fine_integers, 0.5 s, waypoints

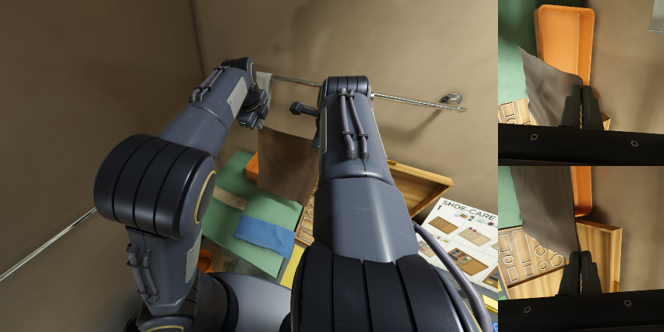R 505 -89 424, 54 -11 -84, 82 -18 55, 2. L 560 118 423, 52 -16 -84, 81 -24 54, 2. Base. Head 15 45. Camera 48 22 736, 68 18 -71, 26 -97 0
50467,-8949,42397,20673,16570,5002,195,56045,11801,42349,21231,15764,4583,184,0,0,0,2601,7865

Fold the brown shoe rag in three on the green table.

54067,-8579,36894,22236,17075,3581,323,59619,12142,36751,22248,17123,3461,344,-28,5,0,2631,7861
